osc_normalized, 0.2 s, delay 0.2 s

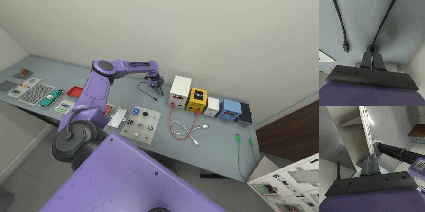R 376 -595 283, -47 17 -87, -81 30 50, 2. L 588 325 18, -4 -37 -93, 99 -11 0, 11. Base. Head 32 56. Camera 111 37 653, 47 30 -83, 53 -85 0

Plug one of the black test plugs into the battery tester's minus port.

[0.000, 0.000, 0.000, 0.000, 0.000, 0.000, 1.00, 0.001, -0.002, 0.075, 0.000, 0.000, 0.000, 1.00, 0.000, 0.000, 0.000, 0.000, 0.000]
